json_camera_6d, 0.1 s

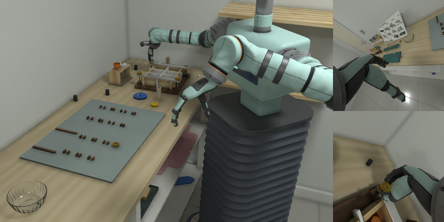R -90 -299 2096, -3 90 44, -15 -44 89, 29, tips 11 19 104, 20 60 105, 5 60 105. L 66 16 948, -2 88 48, 91 -19 38, 81, tips 13 10 103, 18 -89 104, 3 -90 105. Base. Camera 828, 2 -88 -48
{"right": {"position": [-0.090, -0.299, 2.096], "rotation": [-0.989, 0.034, -0.145, -0.145, -0.438, 0.887], "gripper": 0.029, "thumb": [0.011, 0.019, 0.104], "index": [0.020, 0.060, 0.105], "middle": [0.005, 0.060, 0.105]}, "left": {"position": [0.066, 0.016, 0.948], "rotation": [-0.422, -0.440, 0.793, 0.906, -0.188, 0.378], "gripper": 0.081, "thumb": [0.013, 0.010, 0.103], "index": [0.018, -0.089, 0.104], "middle": [0.003, -0.090, 0.105]}, "base": [0.000, 0.000, 0.000]}

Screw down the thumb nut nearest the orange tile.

{"right": {"position": [-0.090, -0.300, 2.096], "rotation": [-0.927, 0.129, -0.351, -0.372, -0.424, 0.826], "gripper": 0.029, "thumb": [0.011, 0.018, 0.103], "index": [0.020, 0.059, 0.105], "middle": [0.005, 0.060, 0.105]}, "left": {"position": [0.065, 0.017, 0.948], "rotation": [-0.422, -0.441, 0.792, 0.906, -0.189, 0.378], "gripper": 0.081, "thumb": [0.013, 0.010, 0.103], "index": [0.018, -0.089, 0.104], "middle": [0.003, -0.090, 0.105]}, "base": [0.000, 0.000, 0.000]}
